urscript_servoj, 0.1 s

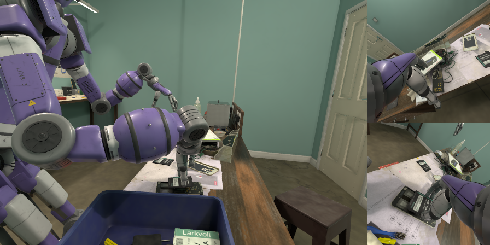R joints 41 30 -11 89 66 -83 -67, 471 -207 41, 5 1 -100, 23 97 2, 45, tips 14 15 124, 24 73 126, 6 77 125, -10 43 56. L joints 41 28 4 118 40 -96 -5, 484 257 191, 0 0 -100, -94 34 0, 96, tips 15 12 123, 21 -106 124, 4 -106 125, -13 -107 122. Torso joints 454. Base. Camera 309 -752 329, 27 94 -20, 96 -27 5
servoj([0.7069, 0.5190, -0.1908, 1.5492, 1.1514, -1.4503, -1.1768]) # right
rq_move(136) # right
set_thumb([0.014, 0.015, 0.124]) # right
set_index([0.024, 0.073, 0.126]) # right
set_middle([0.006, 0.077, 0.125]) # right
set_ring([-0.010, 0.043, 0.056]) # right
servoj([0.7081, 0.4909, 0.0699, 2.0604, 0.6959, -1.6831, -0.0883]) # left
rq_move(0) # left
set_thumb([0.015, 0.012, 0.123]) # left
set_index([0.021, -0.106, 0.124]) # left
set_middle([0.004, -0.106, 0.125]) # left
set_ring([-0.013, -0.107, 0.122]) # left
set_torso([0.454])
set_base([0.000, 0.000, 0.0000])

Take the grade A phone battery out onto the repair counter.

servoj([0.7107, 0.5239, -0.1887, 1.5634, 1.1559, -1.4609, -1.1627]) # right
rq_move(176) # right
set_thumb([0.016, 0.031, 0.122]) # right
set_index([0.023, 0.064, 0.124]) # right
set_middle([0.006, 0.072, 0.123]) # right
set_ring([-0.010, 0.042, 0.056]) # right
set_base([0.000, 0.000, 0.0003])
